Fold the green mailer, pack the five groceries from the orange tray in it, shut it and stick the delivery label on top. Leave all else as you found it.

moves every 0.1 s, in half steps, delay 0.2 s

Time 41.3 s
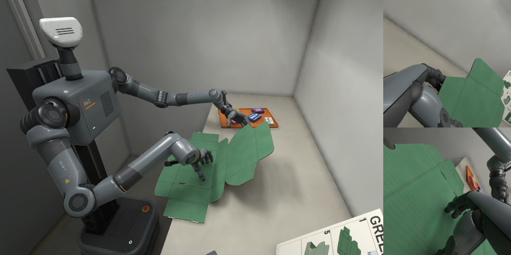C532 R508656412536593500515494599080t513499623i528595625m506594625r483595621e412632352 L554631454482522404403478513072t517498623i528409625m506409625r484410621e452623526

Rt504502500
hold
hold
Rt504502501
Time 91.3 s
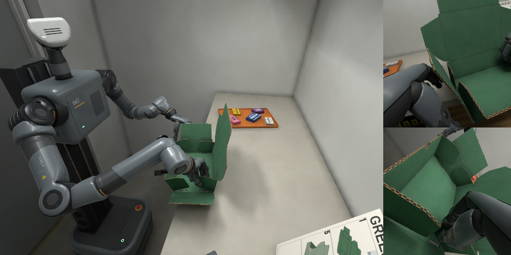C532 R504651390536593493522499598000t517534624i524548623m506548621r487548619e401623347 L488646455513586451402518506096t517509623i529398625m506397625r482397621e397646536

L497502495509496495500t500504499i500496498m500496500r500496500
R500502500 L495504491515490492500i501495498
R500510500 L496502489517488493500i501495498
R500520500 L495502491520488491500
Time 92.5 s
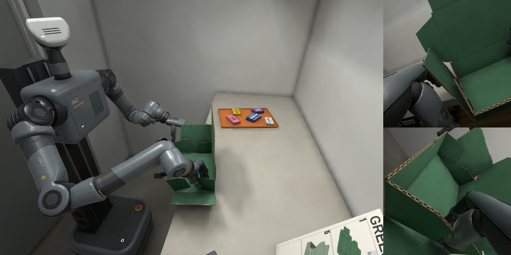C532 R504654390538592493522499598000t517534624i524548623m506547620r487549620e400625347 L486647453528592473404528497096t517513622i528400625m506393625r482393621e399648529

R503526496 L497502495i500499499
Li500498499
Li500499500
Li500498500
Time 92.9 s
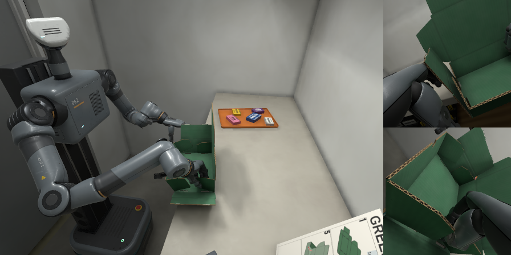C532 R504654390537592493522499598000t515536623i524550625m506549622r487548620e400625347 L484647452529592473405530497096t517513622i528403626m506393625r482393621e397649529

L505500497498498500500t500497501i500504501m500503500r500503500
L500500490490486502500t500492502i500503500m500508500r501509500
L497500479481472505500t500489502i500502499m500511500r501511500
L496498473473464504500t500492501m500505500r500505500
L498498473472462500500i500498499m500501500r500504500e478518446
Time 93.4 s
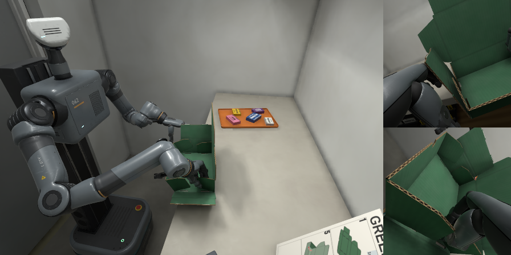C532 R504654390537592493522498598000t515536623i524551625m506549622r487548620e399625347 L483647451530591471405529491093t517510623i528405626m506396625r482397621e396650527

L507498479474468496500t500494501i500502500m500502500e486512457
L517498484479476495500t500486501i500507501m500505500r500502500e493506469
L514496486485480492500t500482501i499510501m500507500r500505500
L508492487492478485500t501492500i500504500m500503500
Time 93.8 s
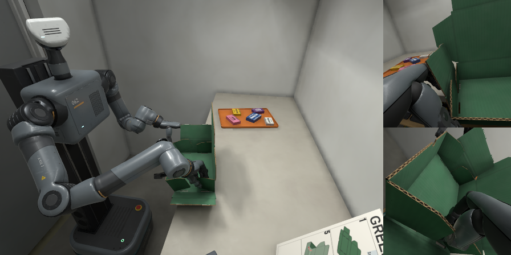C532 R504654390537592493522498598000t515537623i524551625m506549622r487548620e400625347 L483646446538584462411523461081t517502624i528405625m506402625r483405621e392654516

L502490486500476472500i500502500m500502500r501506500
L498488488505476464500t501502499i500501499m500502500r501506500
L500492490504486474500
Lt501502500i500501500r500503500
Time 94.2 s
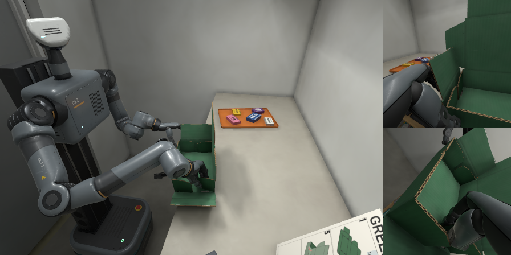C532 R504654390537592493522498598000t515537623i524551625m506549622r487548620e400625347 L484643444555576465422531445064t516490625i527411625m506408625r484410621e390655511

L505502497500500498500t501502500i500499500
L505502497t501503500
L505500497503500496500
L497496493510494477500t501502500m500499500
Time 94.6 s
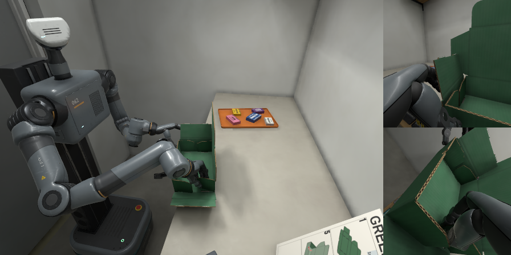C532 R504654390537592493522498597000t515537623i524551625m506549622r487548620e399625347 L484642444565570470430540441066t516493624i527411625m506410625r484414621e389655511

L492492489518492462500
L497490481525504471500t501501500
L508492477531516493500
L516496474537526512500e533492511
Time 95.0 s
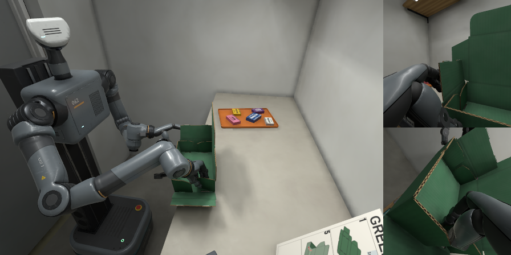C532 R504654390537592493522498598000t515537623i524551625m506549622r487548620e399625347 L482640443576561477439553441070t516496624i528409625m506409625r484414621e390654513

L521500471539530524500e538492504
L523502471540528530500e541494486
L522504473542524533500e545494468
L520508473543516535500i500501500e555490456
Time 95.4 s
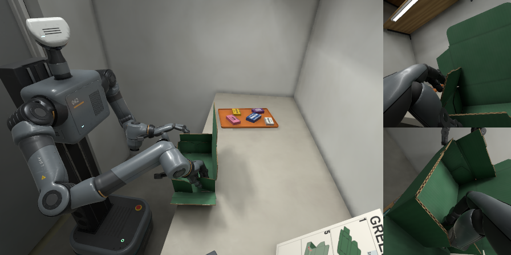C532 R504654390537592493522498598000t515537623i524551625m506550622r487548620e400625347 L484639438569570481429562467072t516498624i528409625m506409625r484414621e396653515

L520512475545512537500e575478457
L519516479540516541500e581470470
L517518480534522542500e578466481
L515520482528530541500e559470485
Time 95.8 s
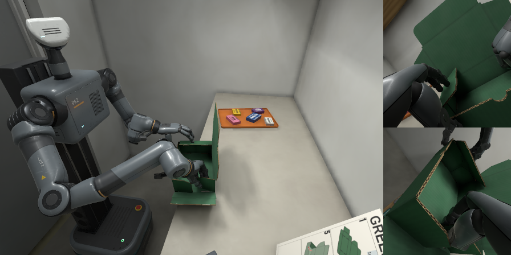C532 R504654390538592493522498598000t515537623i524551625m506550622r487548620e400625347 L486640434549587499413549495073t516498623i528409625m506409625r484414621e409650507

L515520484520532540500e539478484
L510516489510522526500
L507510497504508511500
hold
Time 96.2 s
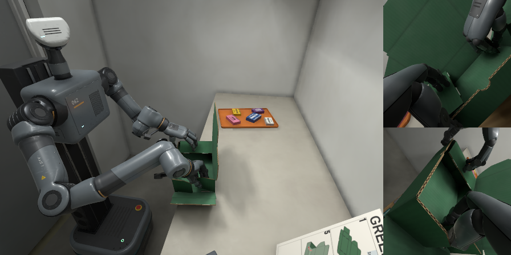C532 R504654390538592493522498598000t515537623i524551625m506550622r487548620e400625347 L488643431523597512404520521073t516499624i528410625m506408624r484414621e422644503

hold
R502520498 L506508503499500504500
R502514498 L505510505499500506500
R502508498 L505510507499500508500
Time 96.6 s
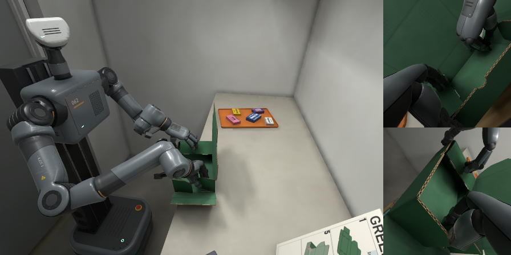C532 R504654390538592493522498598000t515537623i524551625m506550622r487548620e400625347 L488643430520597513405516525073t517498624i528410625m506408624r484414621e423644502

R502504500 L503510509498500510500
R502502502 L505510507
R502500502 L505510507499500508500
R502498500 L505510505499500508500
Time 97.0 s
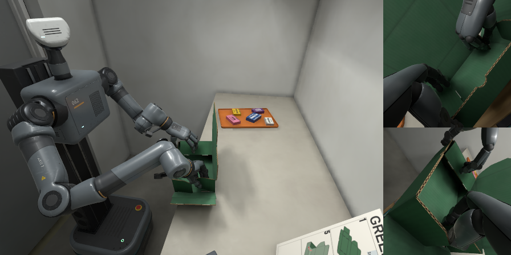C532 R504654390536593493522499598000t515537623i524551625m506550623r487549620e400624347 L488644431516598512404512527072t517498624i528410625m506409624r484414620e423644502

R502498500i498481491m500495497r500497499 L503510505497500508500
L504508503497500506500e503498505
L504506503499500506500e509494509
L505506505
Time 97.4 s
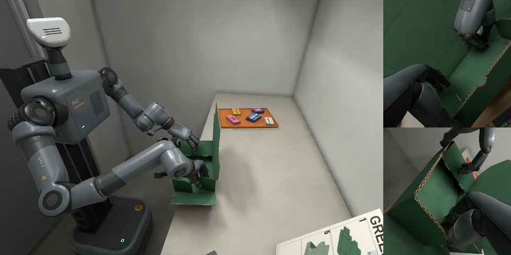C532 R504653390536593493522499598000t515537623i524551625m506550623r487549620e400624347 L488645431512599512404509528072t517498624i528410625m506409624r484414620e423644502

L505506505498498502500
L508506503
hold
hold
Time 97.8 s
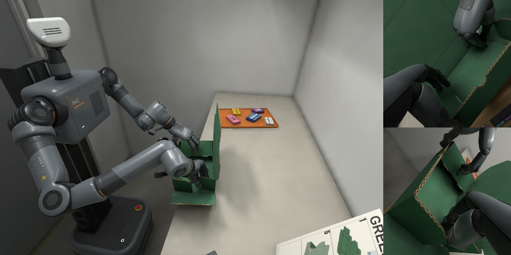C532 R504653390536593493522499598000t515537623i524551625m506550623r487549620e400624347 L489645431510599511404507528072t517498624i528410625m506409624r484415620e424643503

hold
R502510500t506534484i498480490m500494497r500496498 L501506504498500498500t500500501i500499500m500499500r500498501
R502516500t506534483 L499508506499502496500t500505501i501493501m500494501r499492501
R502520500 L497508506t500511499i501491500m500488500r499487501
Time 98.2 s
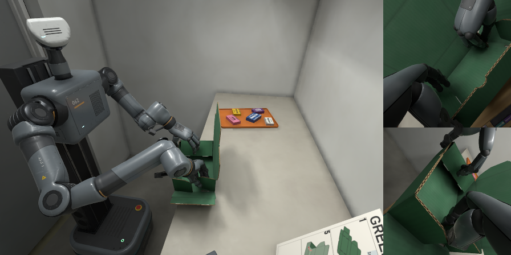C532 R504653390536593493522499598000t515537623i524551625m506550623r487549620e400624347 L489645431511599511404507528073t517499624i528410625m506409624r484415621e424643503

R502524500i498480489m500493496 L497508506500500498500t500511498i501491500m500488500r499484500
R500528498 L499508506502502500500i501494499r499485499
R500530498 L499508506502504500500i500495499r499488498
L499506506502508500500r499492499
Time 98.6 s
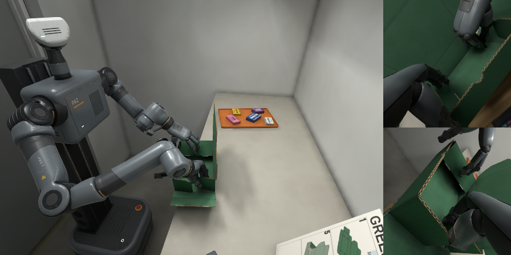C532 R504654390537593493522498598000t515537623i524551625m506550622r487548620e400624347 L487646432514598511405510530094t517509623i529399625m506397625r483400622e423643505

R500530498 L499506508504514501500
L500504512506520501500r500499500
L500504516506526501500r500504501
L503504519506532501500
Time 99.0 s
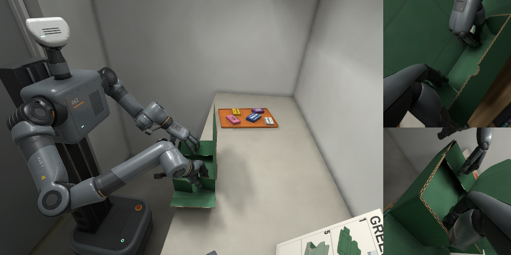C532 R504654390538592493522498598000t515537623i524551624m506550622r487548620e400625347 L486646434515598512408510538096t516511622i529396624m506394625r482390620e422644508

L505504521506534499500r500504501
L505504521506534499500m500502500r500503500
L507506519506536501500r500503500
L509506520506534501500
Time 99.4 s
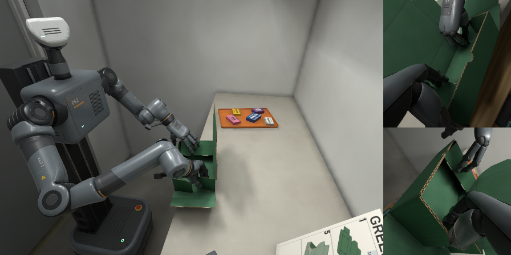C532 R504654390538592493522498598000t515537623i524551624m506550622r487548620e399625347 L486646438520597513421508560096t516511622i529396624m506394625r482393621e421643516

L509506520506534499500m500502500
L511506518506534499500
L511506518504532499500m500503500r500501501
L510504512502520500500m500503501
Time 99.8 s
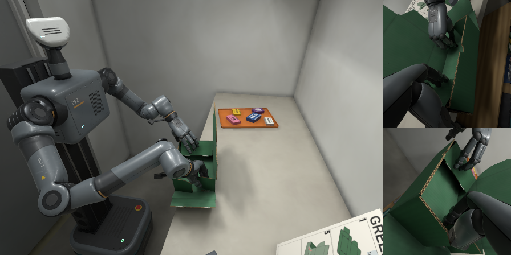C532 R504654390538592493522498598000t515537623i524551624m506550622r487548620e399625347 L487647443524596511440506580096t516511622i529396624m506394624r482395621e421640525

Lm500503501
R501530496 Lm500503501
Lm500504501
hold
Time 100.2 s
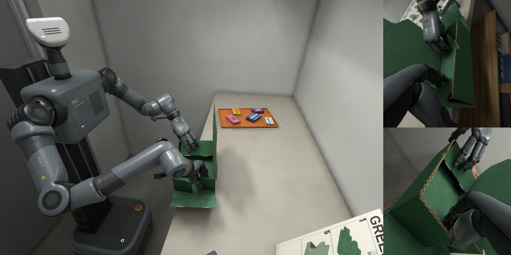C532 R504654390538592493522498598000t515537623i524551624m506550622r487548620e399625347 L488647445526596509451505587096t516511622i529395624m506394624r482396621e421638530

L506506501502502500500t500493501i500503501m500505500r500502500
L509506507502512500500t500491501i499508501m500501500r500499500
L512504512504524501500t500492501i499511501
L516504513504532499500t500494500i500501500m500499500
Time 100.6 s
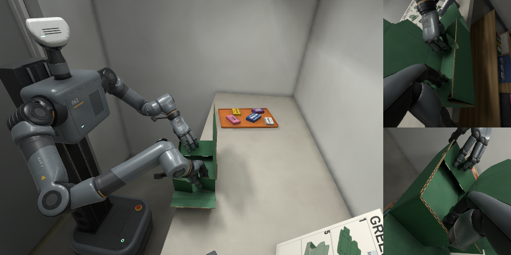C532 R504654390538592493522498598000t515537623i524551624m506550622r487548620e399625347 L488647445527596509452505588095t517507623i529397624m506395624r482396621e421638530

L519502509504536499500t500494501i500502501m500503500
L521498505504538499500
L522496501505538497500t500494500i499507501m500506500
L522498499505540497500t500496500
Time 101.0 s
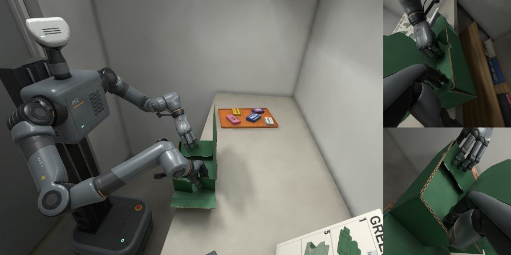C532 R504654390538592493522498598000t515537623i524551624m506550622r487548620e399625347 L491647447530595505475503597085t517499624i529398624m506396624r482395621e424634534

L522498499506540499500
L522496499504538499500t500505499i499508500m500506500r501512500
L523498497504538499500i499508500m500506500
L523498495504538499500i499509500
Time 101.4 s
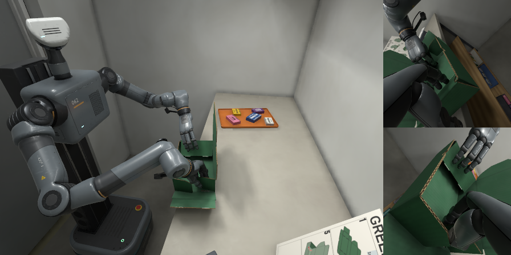C532 R504654390538592493522498598000t515537623i524551624m506550622r487548620e399625347 L494645447533594499505499600076t517494624i528401625m506401624r482395621e429628536

L521500495502534498500t500502500
L515502496502520498500i499507500
hold
Li499507501
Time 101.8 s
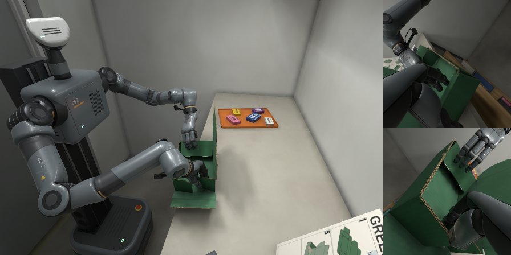C532 R504654390538592493522498598000t515537623i524551624m506550622r487548620e399625347 L498644446534594492530497595077t517499623i528406624m506407624r483406621e435623534

hold
L506504501500500500500t500497500i499507501m500503500r500502500
R502522498 L510506500498498498500t500494500i500503500m500505500r500504500
R502516498 L514510498495494493500m500505500
R502510498 L515510496493494491500t500495500m500505500r500504500
R502506498 L515510496493494491500t500495500i500502501m500505500r500504500
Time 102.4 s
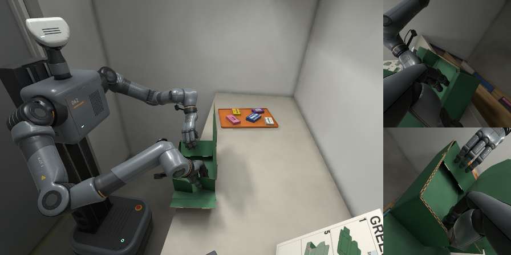C532 R504654390538592493522498598000t515537623i524551624m506550622r487548620e400625347 L498644445534593491531497595072t517497623i528408624m506409624r483408621e435623533

R502502498 L515510494493494491500t500495500m500505500r500504500
R502500498 L513510496493492491500t500495500m500505500r500504500
R502498500 L511510496493492491500t500496500i500501500m500505500r500504500
L511508496493494491500t500496500m500505500r500505500
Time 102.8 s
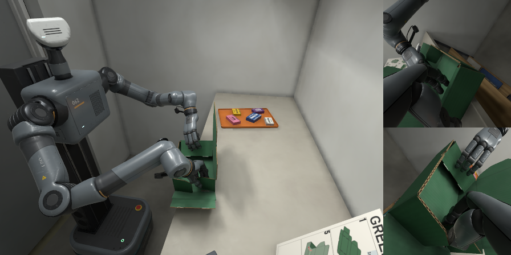C532 R504654390536593493522499598000t515537623i524551624m506550622r487548620e400624347 L501646444541590488526501596063t517491623i528408625m506416624r484413621e433626534

R500500500 L511508496493494491500t500496500m500505500r500505500
L511508496493494491500m500500501r500505500
L509508495493494491500t500497500m500499500r500505500
L509508495493494491500t500497500r500505500
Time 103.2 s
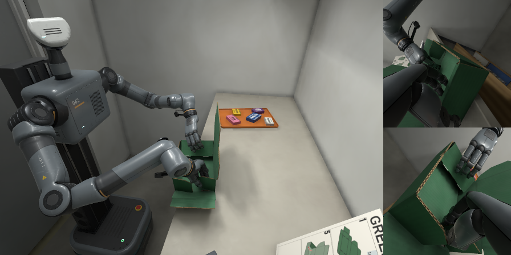C532 R504653390536593493522499598000t515537623i524551624m506550622r487549620e400624347 L504647443547587485522505597055t517486623i528408624m506421624r484419621e430628535

L509508495493494491500t500497500r500505500
L511508496493492491500t500497500r501506500
L511508496493492491500t500497500r501506500
L509508495493494491500t500497500r501506500
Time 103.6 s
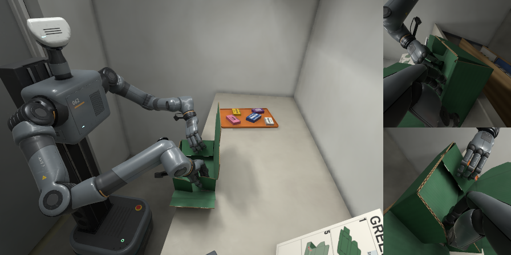C532 R504653390536593493522499598000t515537623i524551624m506550623r487549620e400624347 L506648442553583483518509598052t517483623i528408624m506420624r485425621e427631534

L506508499496496487500t500497500r501506500
L504508503498498486500r501506500
L503508507500500486500t500497500r501506500
L503506507500500484500r501506499
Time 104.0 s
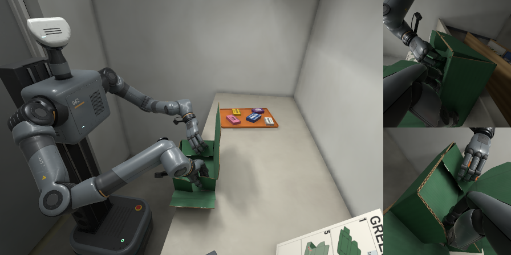C532 R504653390536593493522499598000t515537623i524551624m506550623r487549620e400624347 L508649441560577481514512598049t517479623i528408624m506420624r486432621e424634534

L503506507500500484500t500497500r501506499
L503506505500500486500t500497500r500502499
L503508507502498488500t500497500
L501508506501496492500t500497500
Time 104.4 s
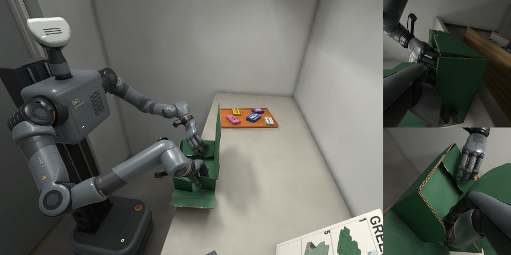C532 R504653390536593493522499598000t515537623i524551624m506550623r487549620e400624347 L508650442569570481516511598046t517477624i528407624m506420624r486438621e420636536

L503508507501494494500t500497500r500501500
L503508507503494494500t500497500
L503508507503496494500
L503508507501496496500t500498500r500502499
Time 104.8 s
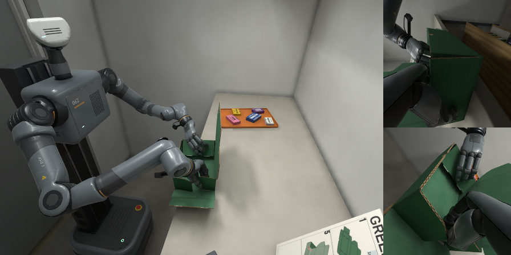C532 R504653390536593493521499598000t515537623i524551624m506551623r487550621e400624347 L509651443574565483514510598043t517473624i528407624m506420624r486436621e417638536

L501508504500496498500t500498500
Rt506534483i498481491r500494497
Lt500498500r500502499
Lt500498500
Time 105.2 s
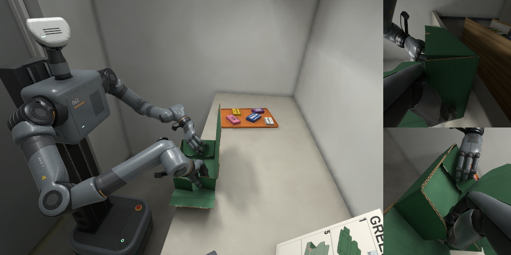C532 R504653390536593493521499598000t515537623i524551624m506551623r487550621e400624347 L509651444577562485512508599040t517470624i528408624m506420624r486434622e415639535

Lt499515500i499515500m500502500r499486499
Lt500521499i498517500m500501500r499484499
Lt500518499i498517499r499485499
L502500502t500507500i499513499m500499500r500495500
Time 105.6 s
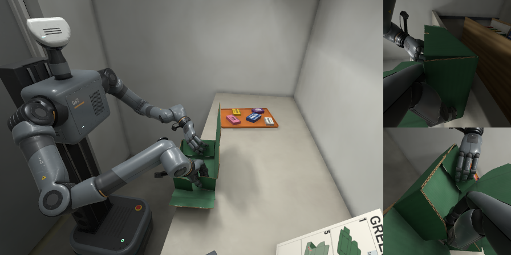C532 R504653390536593493521499598000t515537623i524551625m506551623r487550621e400624347 L509652444577562486512508599043t517476624i527413625m506421624r485428621e415640535

hold
Lt500498500r500502500
hold
Lt500499500i500504500r500501500
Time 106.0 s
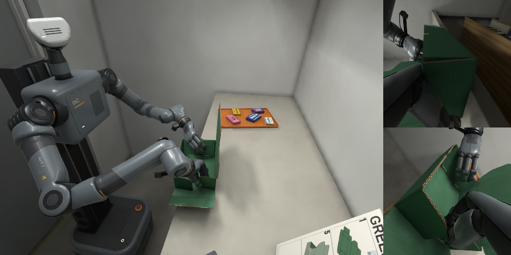C532 R504653390536593493521499598000t515537623i524550624m506551623r487550621e400624347 L509652444577562486512508599049t517488624i526423624m506420624r484419621e415640535

Li500503500
Lt500497500m500503500r500502500
Lt500495500i500501500m500505500r500505500
Lt500495500i500499500m500505500
Lt500496500m500505500r500505500
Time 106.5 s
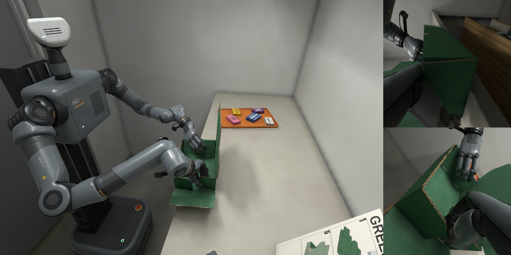C532 R504653390536593493521499598000t515537623i524550624m506551623r487550621e400624347 L509652445577562486512508599046t517485623i526423625m506421624r485421621e415640535

Lt500496500m500505500r500505500
Lt500496500i500501500m500505500r500505500
Lt500496500i500501500m500505500r500505500
Lt500496500m500499500r500505500
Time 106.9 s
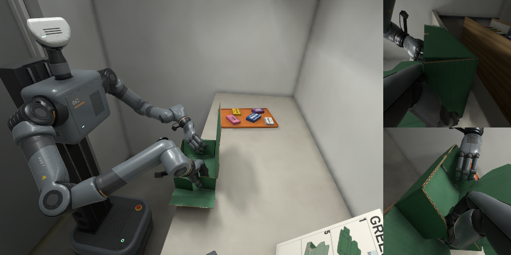C532 R504653390536593493521499598000t515537623i524550624m506551623r487550621e400624347 L509652445577562486512508599039t517480623i526421625m506428625r485427621e415640535

Lm500499500r500505500
Lt500497500r500505500
Lt500496500i500501500r500505500
Li500501500r500505500
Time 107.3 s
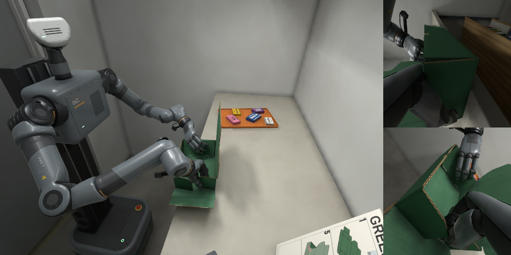C532 R504653390536593493521499598000t515537623i524550624m506551623r487550621e400624347 L509652445577562486512508599035t517476624i527421625m506427625r486433621e415639535

Rr501493496 Lt500496500r500505500
Lr500499500
Lt500497500r500499500
Lt500497500
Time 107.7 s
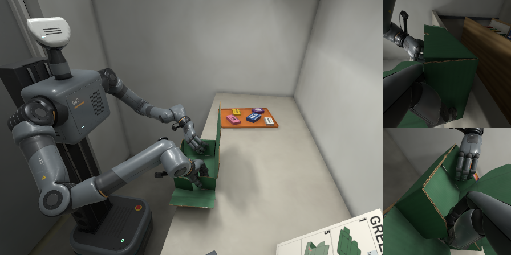C532 R504653390536593493521499598000t515537623i524550624m506551623r487550621e400624347 L509652444577562486512508599031t517472624i527421625m506427625r486437621e415639535

Lt500497500
Lt500501500i500501500m500501500r499495500
Lt501489496i499508499m500505498r499494500
Lt502476490i499516497m500509497
Lt504467485i498521496m500511496
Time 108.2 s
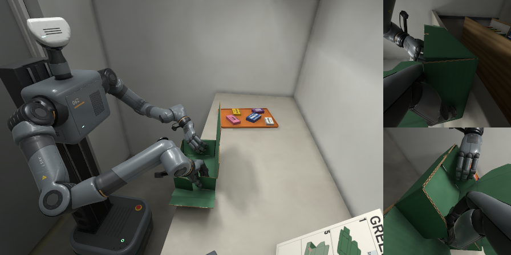C532 R504653390536593493521499598000t515537623i524550624m506551623r487550620e400624347 L509652445577562486512508599030t517470624i527420625m506427625r486434621e415639535

Lt503475489i499514497m500508498r500501499
Lt504475489i499512498m500509498r500505499
Lt504473488i499513497
Lt504472487i499515497m500511497r500504499
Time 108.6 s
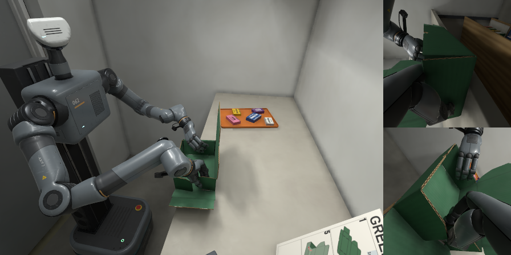C532 R504653390536593493522499598000t515537623i524551625m506551623r487550620e400624347 L509652445577563486511508599016t517463621i526429624m506432623r485431621e415640535

Li499515496r500504499
Lt504471486
Lt504474488i499514496r500502500
Lt503481493i499509498m500508498r500501500
hold
Lt503480492
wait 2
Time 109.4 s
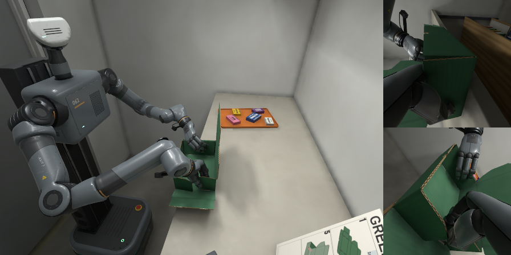C532 R504653390536593493522499598000t515537623i524551625m506551623r487550620e400624347 L509652445577563486511508599016t517463622i526429624m506432625r486436620e415640535

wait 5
L506498501500504500500t501490497i500505499m500504499
L512496504500506500500t500501500i500501500m500501500r500501500
L516498504500506500500i500499500m500499500r500499500
L515500506500506500500t500501500i500498500m500498500r500498500
L509500505t500501500i500498500m500498500r500497500
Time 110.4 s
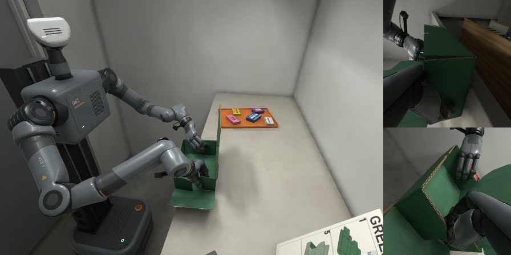C532 R504653390536593493522499598000t515537623i524551625m506551623r487550620e400624347 L510651445576563485514508599017t517464623i526429624m506432625r486436620e416638536

Lt500502500i500498500m500498500r500496500
Lt500503500i500499500m500498500
L500500500t500502500i500499500
Lm500499499
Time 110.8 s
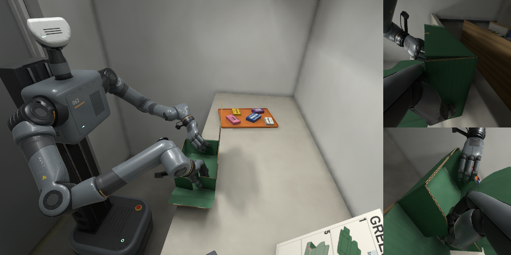C532 R504653390536593493522499598000t515537623i524551625m506551623r487550620e400624347 L513651446576563483516508598023t517466623i526425624m506429625r486433620e419636537

hold
Lt500500501i500499500m500505500r500502501
Lt500499501i500500501m500505500r500504501
Li500500501m500499500
